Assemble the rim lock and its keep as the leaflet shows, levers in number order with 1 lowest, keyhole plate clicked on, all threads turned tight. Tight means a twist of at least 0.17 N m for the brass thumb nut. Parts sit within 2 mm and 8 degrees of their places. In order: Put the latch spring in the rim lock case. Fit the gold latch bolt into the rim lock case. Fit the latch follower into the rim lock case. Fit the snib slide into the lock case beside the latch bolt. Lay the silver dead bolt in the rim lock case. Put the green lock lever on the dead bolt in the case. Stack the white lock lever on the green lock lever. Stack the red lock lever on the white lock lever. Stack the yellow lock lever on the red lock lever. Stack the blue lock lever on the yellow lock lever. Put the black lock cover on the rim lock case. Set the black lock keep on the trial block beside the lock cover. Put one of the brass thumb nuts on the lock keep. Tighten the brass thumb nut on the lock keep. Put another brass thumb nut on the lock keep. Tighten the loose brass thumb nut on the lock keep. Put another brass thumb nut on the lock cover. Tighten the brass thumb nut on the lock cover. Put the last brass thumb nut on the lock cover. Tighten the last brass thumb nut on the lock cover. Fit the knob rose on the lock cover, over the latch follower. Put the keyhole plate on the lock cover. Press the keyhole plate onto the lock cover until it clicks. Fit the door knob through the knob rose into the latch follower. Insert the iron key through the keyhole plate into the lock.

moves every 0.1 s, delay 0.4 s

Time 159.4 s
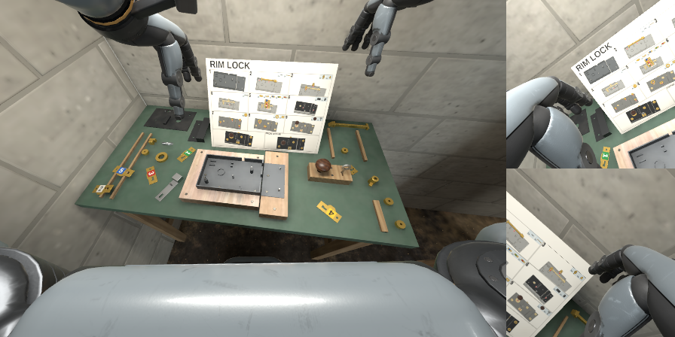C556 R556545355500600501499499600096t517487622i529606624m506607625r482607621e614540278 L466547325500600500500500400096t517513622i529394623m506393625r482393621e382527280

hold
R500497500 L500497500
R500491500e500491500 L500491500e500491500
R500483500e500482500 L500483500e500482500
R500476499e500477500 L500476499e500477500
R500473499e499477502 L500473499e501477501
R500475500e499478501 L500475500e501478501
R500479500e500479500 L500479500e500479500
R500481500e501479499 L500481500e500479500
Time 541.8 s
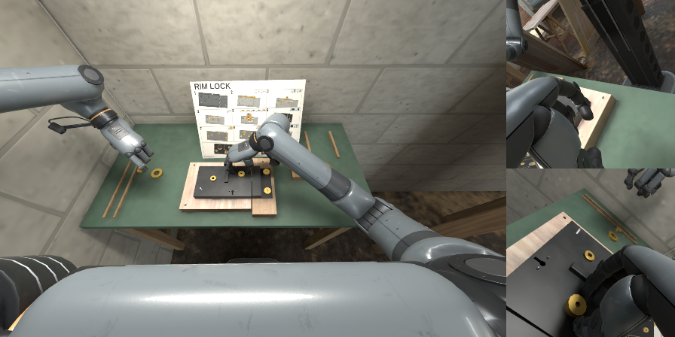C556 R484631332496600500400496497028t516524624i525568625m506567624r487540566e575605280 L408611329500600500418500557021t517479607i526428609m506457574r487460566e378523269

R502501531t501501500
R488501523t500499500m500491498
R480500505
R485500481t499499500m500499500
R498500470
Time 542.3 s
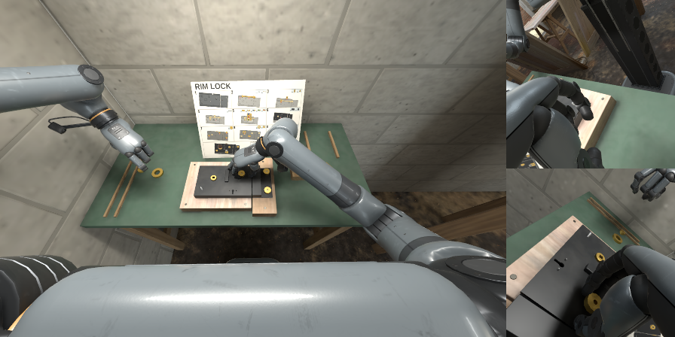C556 R489631331495600500400495497029t518527623i526572625m506573626r487540566e580606277 L408611330500600500418500557021t517479607i526428609m506457574r487460566e378523270

R513501476m500501500e514507480
R521501495t504506500m500501500
R515500519t503503500 L500500500
R502501531t501501500
R487501523m500491498
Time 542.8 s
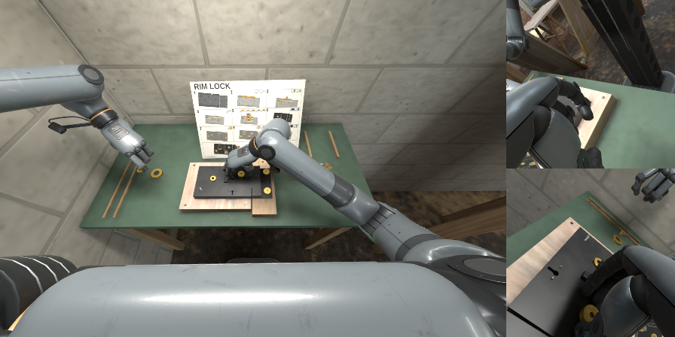C556 R485631326496600500400496497029t514522623i525568625m506567624r487540566e577606278 L408611329500600500418500557021t517479607i526428609m506457574r487460566e378523269

R480500505t499499500
R485500481m500499500
R499500470
R514501477
R521501496t505507500m500501500
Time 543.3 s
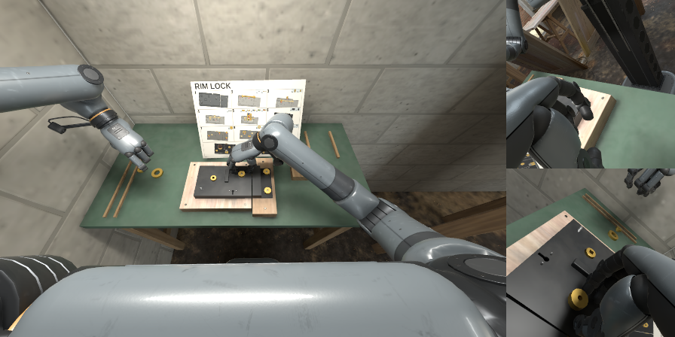C556 R485631334496600499400496497026t518526623i526569625m506568624r487540566e577605280 L408611329500600500418500557021t517479607i526428609m506457574r487460566e378523269

R515500519
R502501531t501501500m500496499
R487501523t500499500m500491498
R480500505t499499500
R485500481t499499500m500499500
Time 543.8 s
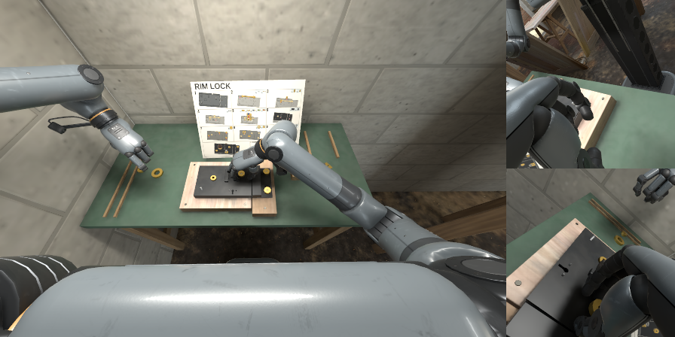C556 R489631327495600500400495497029t517526623i525568625m506575626r487540566e581606276 L408611330500600500418500557021t517479607i526428609m506457574r487460566e378523270

R498501470t499500500
R514501477e514507480
R521501495t505506500m500501500
R515501518t503503500
R502501531m500495499
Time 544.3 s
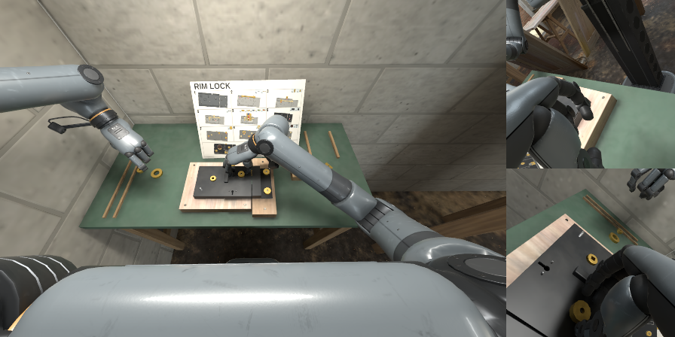C556 R484631329496600500400496497031t512520624i525568625m506567624r487540566e576605279 L408611329500600500418500557021t517479607i526428609m506457574r487460566e378523269

R487501523t500500499m500491498
R480501505t499499500
R485500481m500499500 L501500500
R498500470m500501501
R514501477m500501500
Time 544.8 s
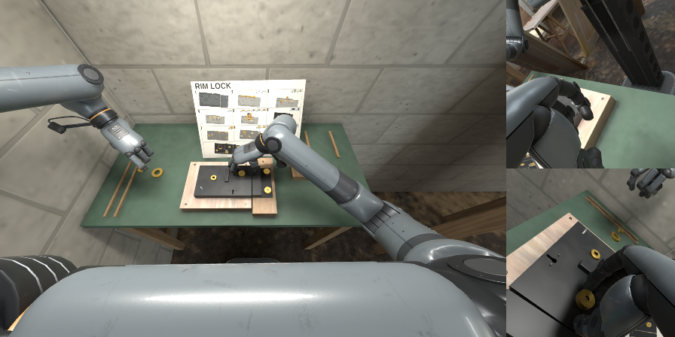C556 R488631333496600500400496497028t518527624i526573625m506569625r487540566e579605279 L408611330500600500418500557021t517479607i526428609m506457574r487460566e378523270

R521501495t505507500
R515501519
R502501531t501501500
R487501523m500491498
R480501505t499499500
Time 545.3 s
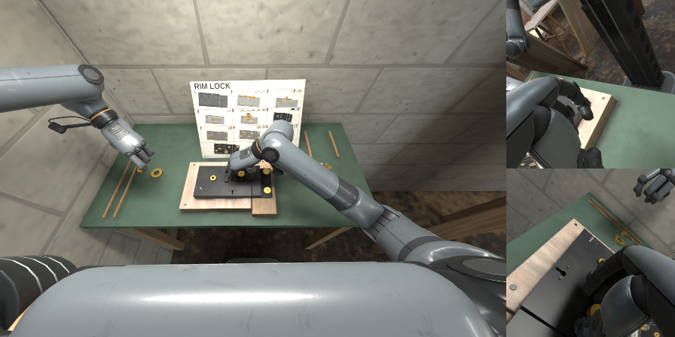C556 R487631326496600500400496497028t516525624i525568625m506570625r487540566e579606276 L408611330500600500418500557021t517479607i526428609m506457574r487460566e378523270

R485501481t499499500m500499500
R498501470
R513501476
R521501494t506506499m500501500e513502486
R515501519
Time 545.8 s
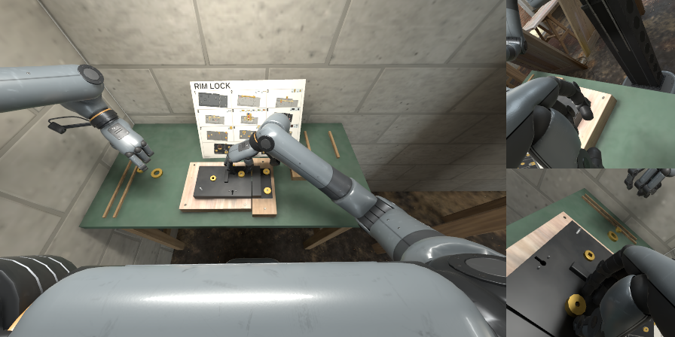C556 R484631332496600500400496497027t516524624i525568625m506567624r487540566e576604281 L408611329500600500418500557021t517479607i526428609m506457574r487460566e378523269

R506501531t501501500m500496499
R503500523t499499500m500491498
R504500513m500494499
Ri499490498m500499500
Ri499489498
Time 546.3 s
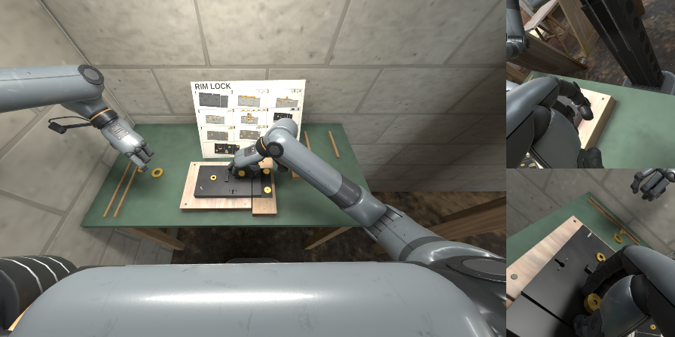C556 R489631330495600499400495497030t518526623i526571625m506575626r487540566e580606277 L408611330500600500418500557021t517479607i526428609m506457574r487460566e378523270

R502500501i499487498
R492500501i499485497
R480500500i499484497
R482500487i499488497
R492500472t500500501i500499500
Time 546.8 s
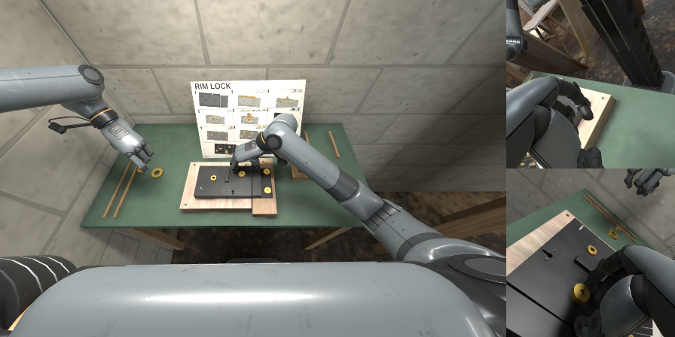C556 R489631334495600500400495497030t517526623i526576626m506567624r487540566e579605279 L408611330500600500418500557021t517479607i526428609m506457574r487460566e378523270

R508500474i501506502
R520501485t506506500i501507502
R519501509t504505500i500505501 L499499498
R508501529
R493501529t500501500m500492498
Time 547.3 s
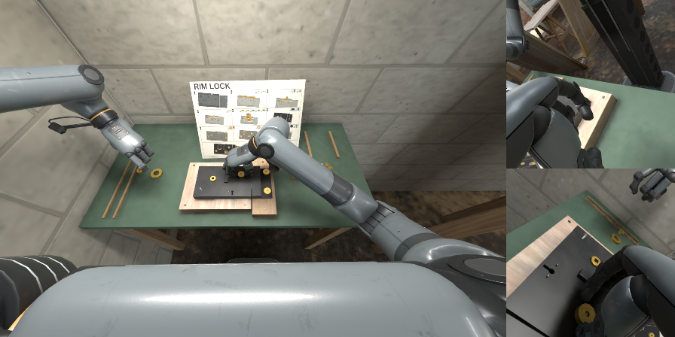C556 R484631327496600500400496497028t512520624i525561623m506568624r487540566e577606278 L408611329500600500418500557021t517479607i526428609m506457574r487460566e378523269

R481501515t499499500m500492498 L502501503
R482501491m500499500
R493501472t499499500
R508501472
R520501484t507505499
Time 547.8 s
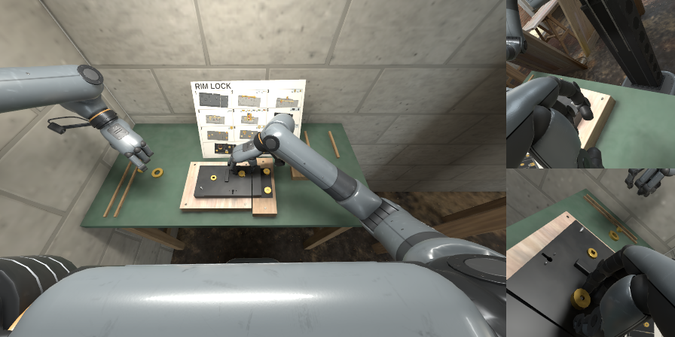C556 R487631334496600500400496497026t518527624i526570625m506568624r487540566e578604280 L408611329500600500418500557021t517479607i526428609m506457574r487460566e378523269

R519501510t505504499e508499496 L499499499
R508501529
R493501529t500500501m500492498
R481500515m500492498
R482500490t498499500i500495499m500499499 L502500501
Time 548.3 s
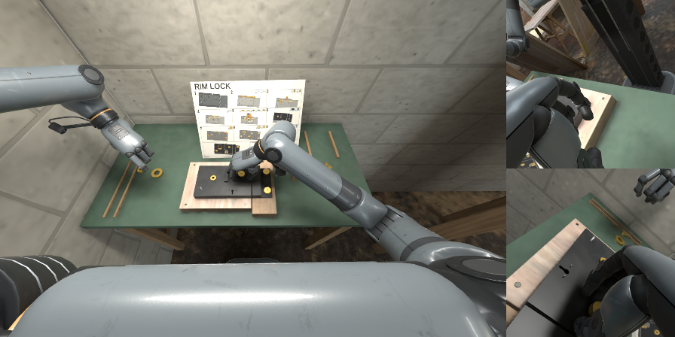C556 R489631326495600500400495497029t517525623i525568625m506573626r487540566e581606276 L408611330500600500418500557021t517479607i526428609m506457574r487460566e378523270

R492501471i500499500m500501500
R508501473
R521501486t506506500
R519501510t504505500 L499500499
R508501528
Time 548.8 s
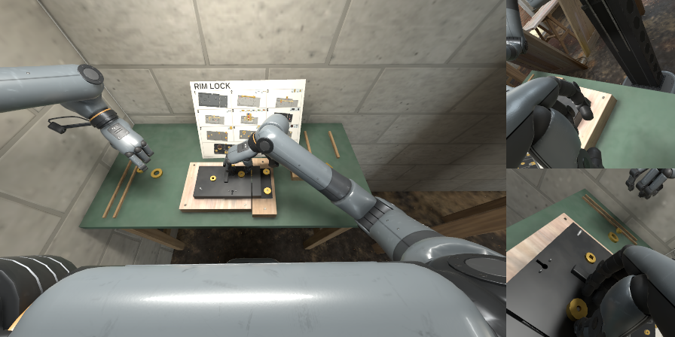C556 R484631331496600500400496498029t512522624i525568624m506567624r487540566e576605280 L408611329500600500418500557021t517479607i526428609m506457574r487460566e378523269

R498500522t501500500m500491498
R492500503m500491498
R493500492t499499500i499493499m500498500 L502500501
Ri500495499m500501500
Rt499499500i500499499
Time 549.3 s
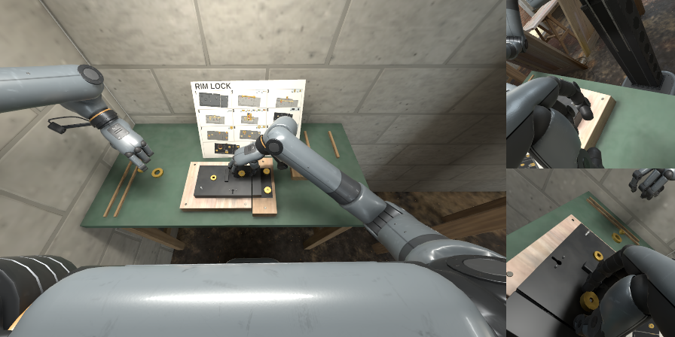C556 R489631332495600500400495497029t518527623i526574626m506571625r487540566e581605278 L408611330500600500418500557021t517479607i526428609m506457574r487460566e378523270

Rm500501500
Ri500501500
hold
R499500500t500504500i500498500m500496500r500500501
Ri500496500
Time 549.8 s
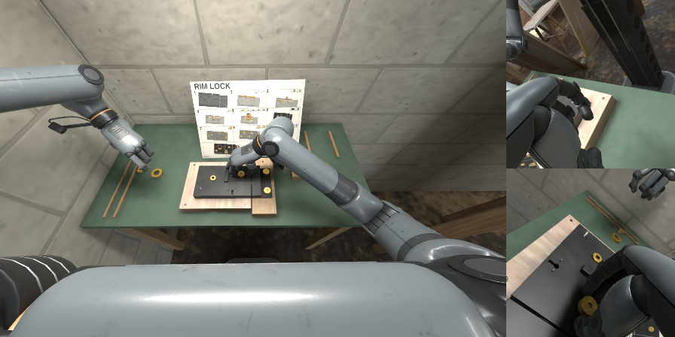C556 R487631330496600500400496497026t517526623i525567624m506568624r487540566e579605278 L408611330500600500418500557021t517479607i526428609m506457574r487460566e378523270

Rt500504500m500495500
Rt500499500i500497500m500495500
Rt501503499i500499500m500499499
Rt502521493i499492497m500492496r500500498
Rt504532487i499486495m500487493r500500497
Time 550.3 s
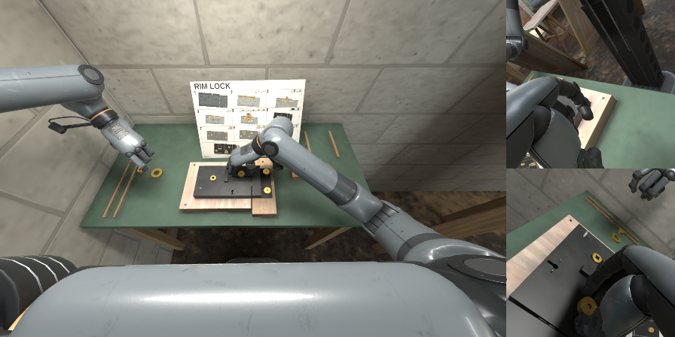C556 R486631330496600500400496497020t517528624i525565624m506564625r487540567e579605278 L408611329500600500418500557021t517479607i526428609m506457574r487460566e378523269

R501500500t503530488r500500497
R500500500500503500500t503530488i499485495m500486494r500500497
R500500500500511500500t503530487r500500497
R500499500500517500500t504534484i499482493m500484492r500500497
R500499500500519500500t506538481i498481492m500482491r500500497
R500499500500519500500t507538481i498480492m500481490r500500497e496511483
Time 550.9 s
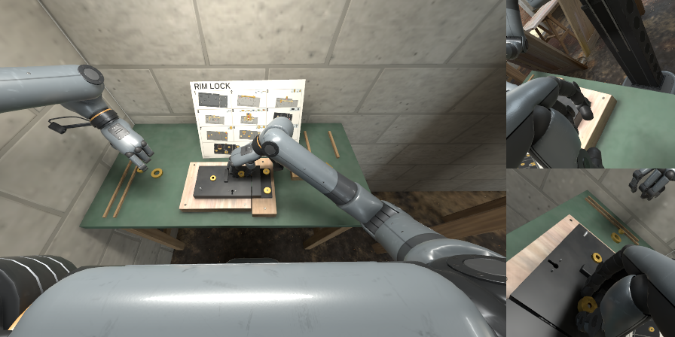C556 R486631330496600500400496498016t517531622i525564624m506562624r487540564e579605278 L408611329500600500418500557021t517479607i526428609m506457574r487460566e378523269

R500500501500519500500
R500500501500519500500t509538481r500501498
R500500501500519500500
R500500501500519500500
R501500501500519500500t511539480i499482493r500501499
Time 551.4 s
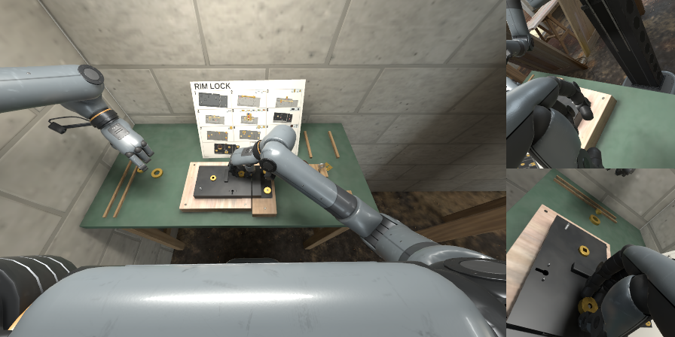C556 R486631330496600501405496530015t513532622i525563624m506563624r487540559e578609272 L408611329500600500418500557021t517479607i526428609m506457574r487460566e378523269

R501500501500519500500
R500500501500520499500
R501500501500518499500
R501500501501512500500
R501500501501508500500
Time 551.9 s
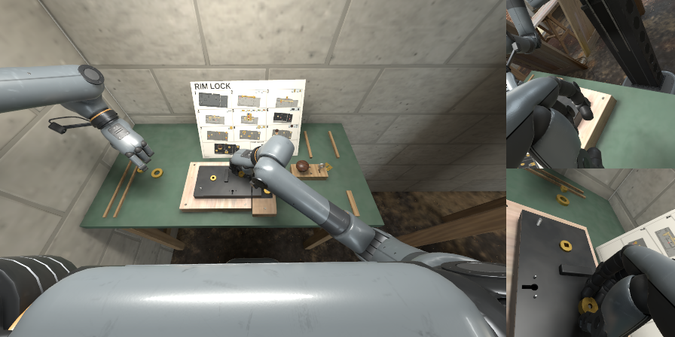C556 R486631330496600502421495561015t513532622i525562624m506563624r487542557e575614264 L408611330500600500418500557021t517479607i526428609m506457574r487460566e378523270

R501500501500506500500
R501500501500506500500
R501500501500506500500
R501500501500505499500t512539480m500480490r500501500
R501500501500503499500
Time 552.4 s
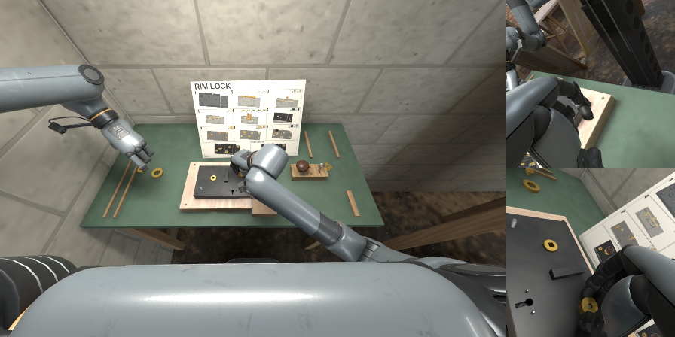C556 R486631330497600504439495579015t513532622i525562624m506563624r487542557e570617259 L408611330500600500418500557021t517479607i526428609m506457574r487460566e378523270

hold
R501500500500500500500
hold
hold
Rt513539480
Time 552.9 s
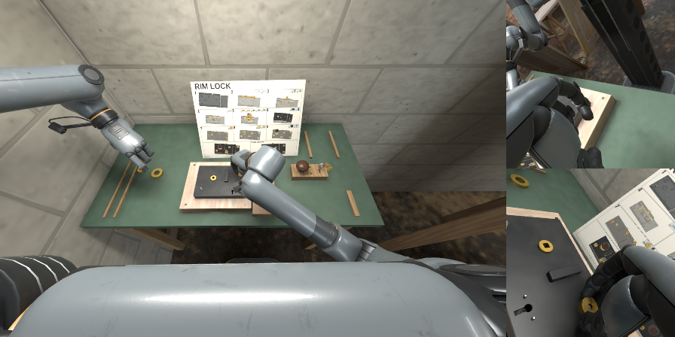C556 R486631330497600504445496583015t513531622i525562624m506563624r486543557e567618258 L408611330500600500418500557021t517479607i526428609m506457574r487460566e378523270

hold
Rt510530487i499486495m500485493
Rt503511497i500495499m500495498
Rt499500500i500501500m500501500
Rt499499500m500501500
Rt500499500i500501500m500501500
Rt501498500i500502500m500501500
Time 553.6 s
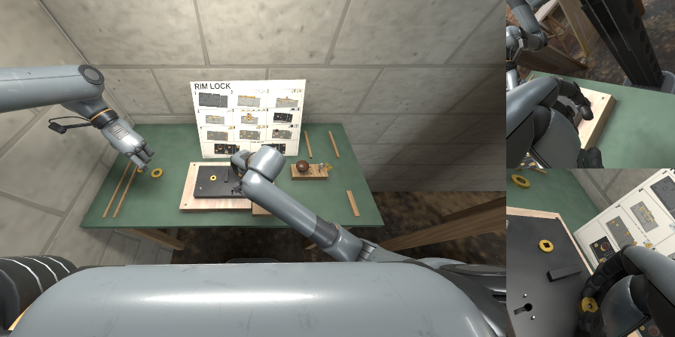C556 R486631330497600504444496583015t514531623i525562624m506563624r486543557e567618258 L408611329500600500418500557021t517479607i526428609m506457574r487460566e378523269

R500500500500498500500m500502500
R500500500500488500500t501498499
R501500500500478500500m500500499
R501500501500473500500i500499500m500499500
R501500501500471501500t501499501r500499503
R501499501500471501500
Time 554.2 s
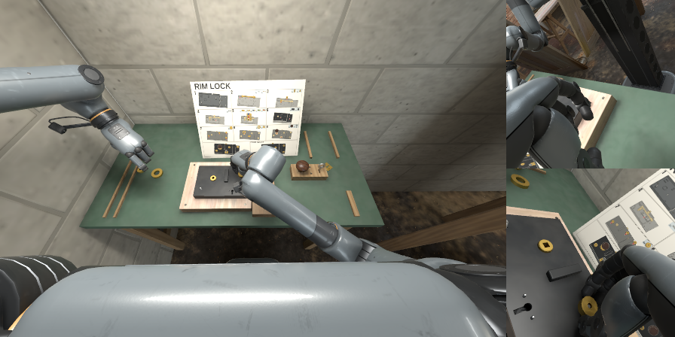C556 R486631330498600504443496582022t513528623i525566624m506566624r486543557e568618258 L408611329500600500418500557021t517479607i526428609m506457574r487460566e378523269

R501499501500472500500
R501500500500472500500
R501500501500474500500
R501500501500484500500
R500500500
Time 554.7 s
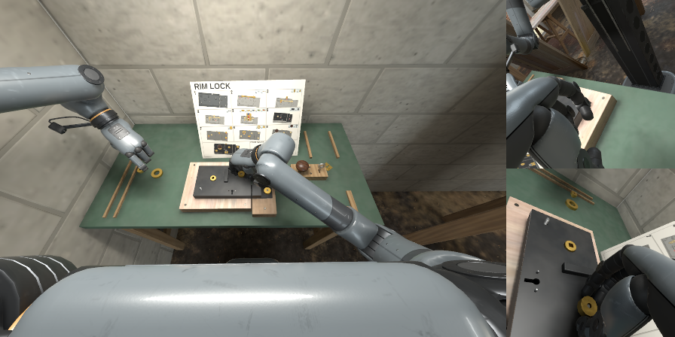C556 R486631330496600502411495546023t515526623i525566624m506566624r487542559e577612267 L408611329500600500418500557021t517479607i526428609m506457574r487460566e378523269

Ri500498500
hold
Ri500498499
hold
Rt502504500i500501500m500495500r500498507
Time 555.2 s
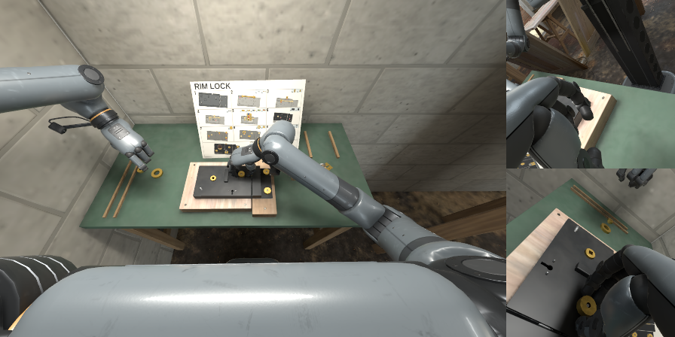C556 R487631330496600501401496512024t515526623i525566624m506566624r487542560e580606275 L408611329500600500418500557021t517479607i526428609m506457574r487460566e378523269

Ri500502500
Rm500495500
Rt501505499i500498500m500497499
Rt503522493i499489498m500489495r500501498
Rt505536484i499482494m500482490r500500497
R500500500500503500500t505537482i499482493m500481490r500500497
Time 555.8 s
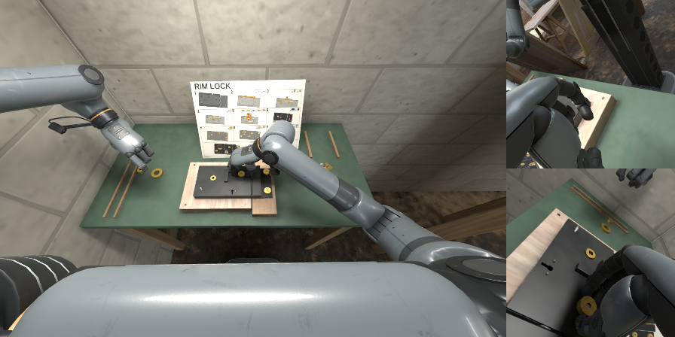C556 R486631330496600501401496512020t516528623i525567624m506563625r487540565e580606276 L408611329500600500418500557021t517479607i526428609m506457574r487460566e378523269

R500499499499508500500t504530487i499484494m500484492r500500497
R500499499500512500500t505527489i499485495m500486494r500500497
R500499499500514500500t506529488m500484493r500500497e496509487
R500499499500514501500t508533485i499483494m500482492r500500497
R500500500500514500500t509537482i498481493m500479490
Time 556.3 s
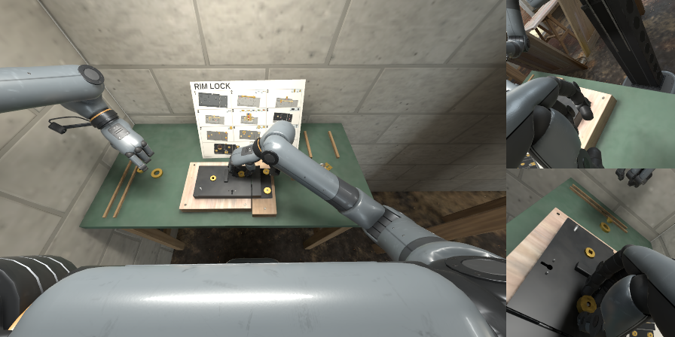C556 R487631330496600501401496514015t515532622i525565624m506561624r487540564e580606275 L408611329500600500418500557021t517479607i526428609m506457574r487460566e378523269

R500500500500514500500t509539480i498481493m500478488r500501498
R500500500500514500500r500501498
R500500501500514500500t511539480
R501500501500514500500
R501500501500512500500t513539480r500501499
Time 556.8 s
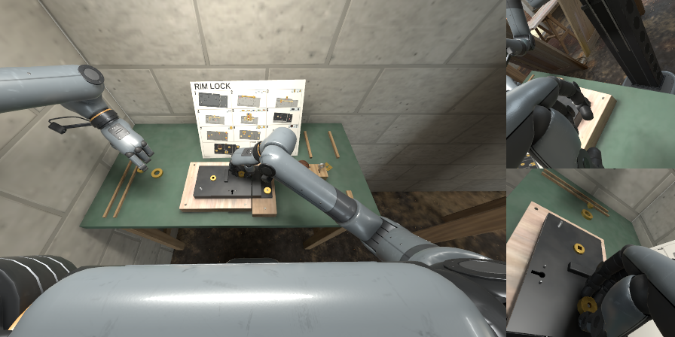C556 R486631330496600501407496537015t513532622i525563624m506562625r487540559e578610269 L408611330500600500418500557021t517479607i526428609m506457574r487460566e378523270

R501500501500508500500
R501500501500506499500
R500500499500505500500t515538480i498480492m500480490r500501500
R499499498500505500500m500483491
R498499497500505500500
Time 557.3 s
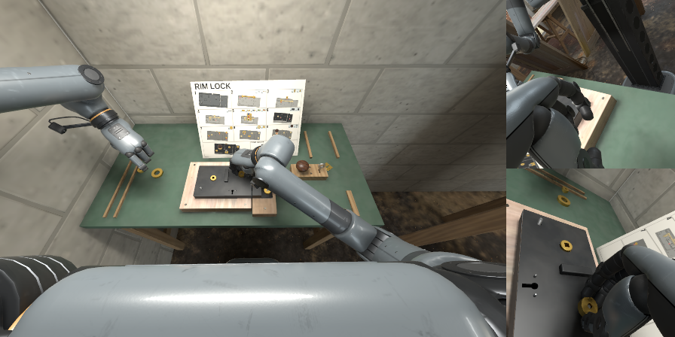C556 R486631330496600502419495559014t510532622i525562624m506562624r487542557e575614264 L408611330500600500418500557021t517479607i526428609m506457574r487460566e378523270

R497499497500506500500i498476490m500489494
R497499497500510500500
R497500497500511500500
R497500497500508500500
R496499496499505500500
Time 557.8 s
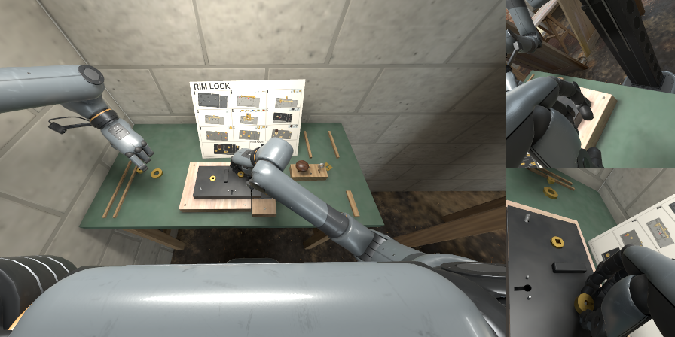C556 R487631330497600503426495567010t514534622i525566624m506555622r486543556e573615262 L408611329500600500418500557021t517479607i526428609m506457574r487460566e378523269

R495499497499504500500i498474489m500501501
R494499497500504500500t512534482i498475490m500497498 L498500499
R494499497500504501500
R494500497500504501500
R494500497500504500500
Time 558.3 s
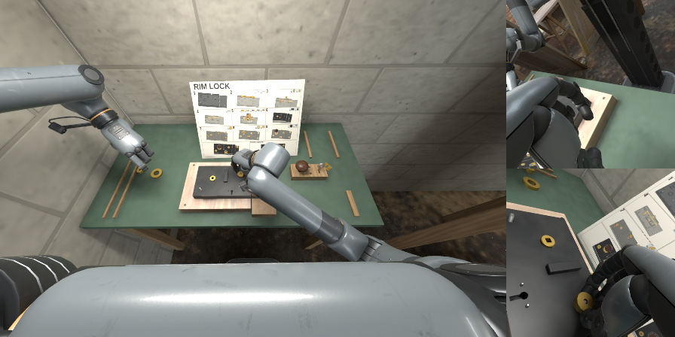C556 R487631330497600504437496578004t514536621i525567625m506546618r486543556e570617260 L408611329500600500418500557021t517479607i526428609m506457574r487460566e378523269

R494499497499503500500
hold
hold
R495499497t514534482i498475490
hold
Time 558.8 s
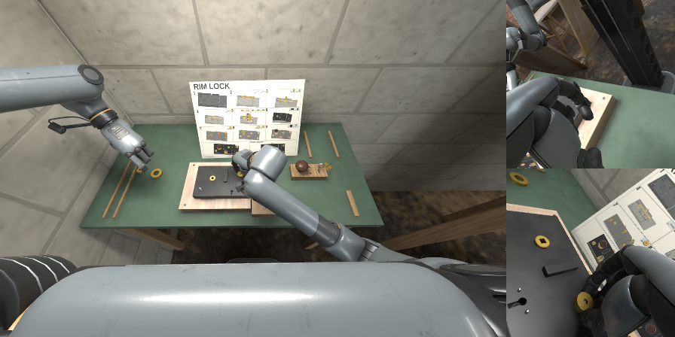C556 R487631330498600504444495583004t513536621i525566624m506546618r486543556e568618258 L408611329500600500418500557021t517479607i526428609m506457574r487460566e377523269

R498500499500500500500
hold
hold
hold
R499500500500500500500
hold
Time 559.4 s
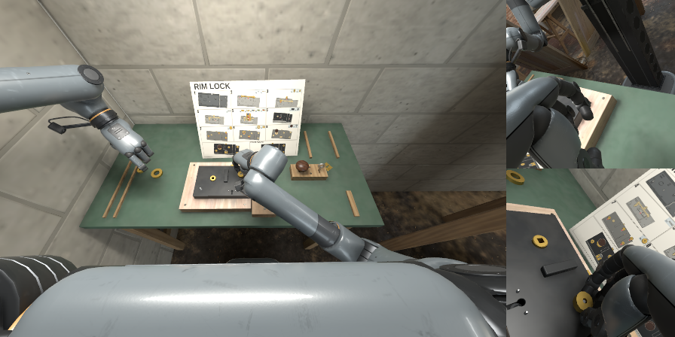C556 R488631331498600504446496584004t514536621i525566624m506546618r486543556e568618258 L408611329500600500418500557021t517479607i526428609m506457574r487460566e378523269

Rt513533482i498474489
hold
R500500500
L500500500
Rt511535482i498470488m500494498
hold
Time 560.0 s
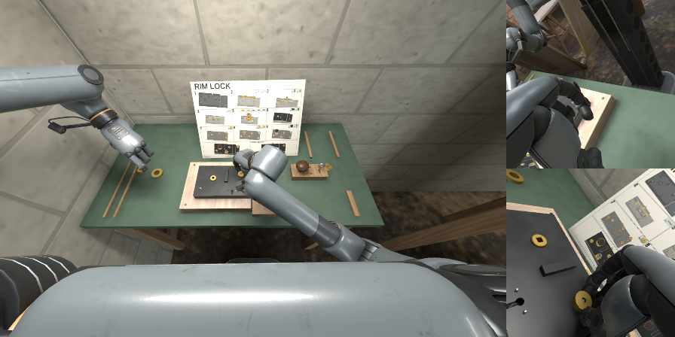C556 R488631331498600504446495584004t516536621i525566624m506546617r486543556e569618258 L408611329500600500418500557021t517479607i526428609m506457574r487460566e378523269

Rt507532483
R493500497 L497501499
Rt505524489i498478492
Rt502507498i499494499m500500499
Rt501500500i500501500m500501500
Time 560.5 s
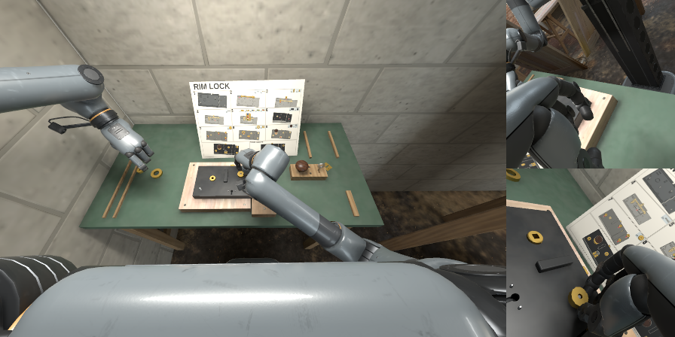C556 R489631331498600504446495584000t520539621i525566625m506541616r486543556e569618258 L408611329500600500418500557021t517479607i526428609m506457574r487460566e377523269

Rt501500500i500501500m500502501
Rt501500499i500501500m500503501
Rt502500499i500502500m500504501
R497500498t502495499i501505499m500512503r500499502 L500500500
R498500499t501490501i501508499m500520506r500498506
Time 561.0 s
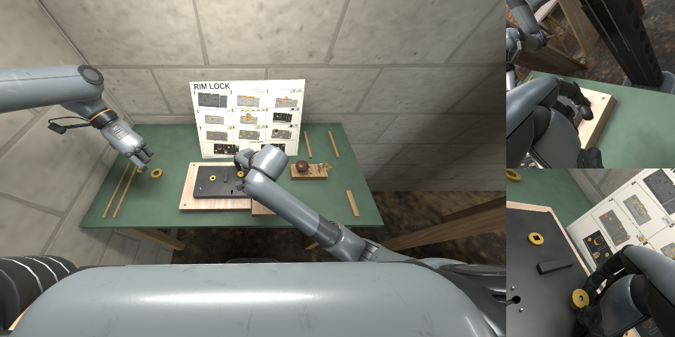C556 R489631331498600504447495584002t518536622i525567625m506541615r486543556e568618258 L408611329500600500418500557021t517479607i526428609m506457574r487460566e378523269

Rt500490501i500505499m500519506r500497507 L500500500
Ri500500501m500514505r500499506
R500501499500497500500t498496501i500496500r500500504
R497500498500486500500i500495500m500504502r500500503
R495500497499476500500i500496500
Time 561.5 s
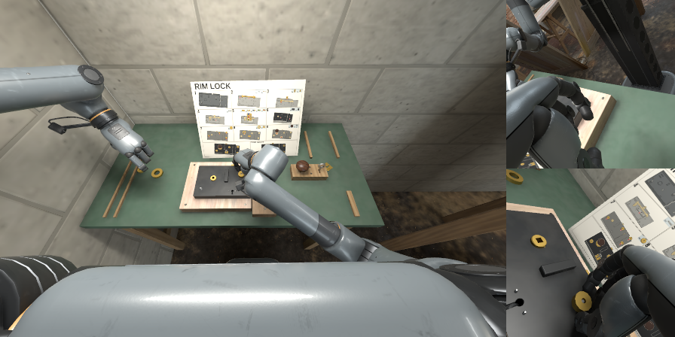C556 R488631331498600504446495584022t519528622i526574624m506558620r487541561e569618258 L408611329500600500418500557021t517479607i526428609m506457574r487460566e378523269

R496501498500471500500t499498501
R499501500500471501500
R501501501500471501500
R501501501500471500500
R501501501500471500500t499499500
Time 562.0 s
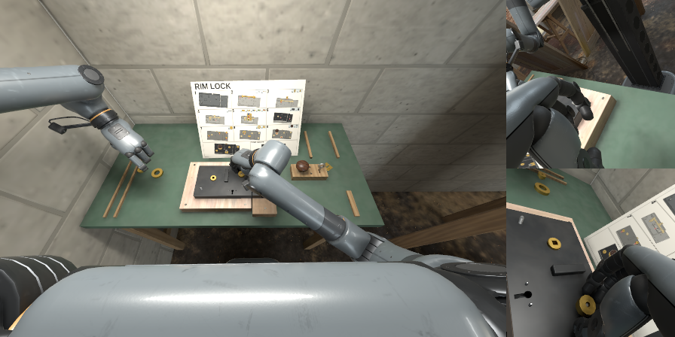C556 R487631330497600503427496568029t517523623i526570625m506568625r487540566e572616262 L408611329500600500418500557021t517479607i526428609m506457574r487460566e378523269

R501501501500474501500
R501501501500485501500t499500500
hold
R500501500500499500500
Rt499500500
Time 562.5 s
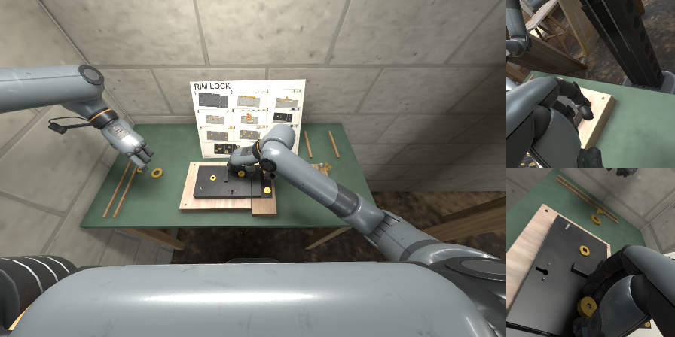C556 R486631330496600501402496520029t517523624i526569625m506569625r487540567e580608273 L408611329500600500418500557021t517479607i526428609m506457574r487460566e378523269

Rt499504500i500496500m500496500
Rt500506500i499494500m500495500
Rt500506500i499494500m500495500
Rt500506500m500495500
Rt500506500i500499500m500494500
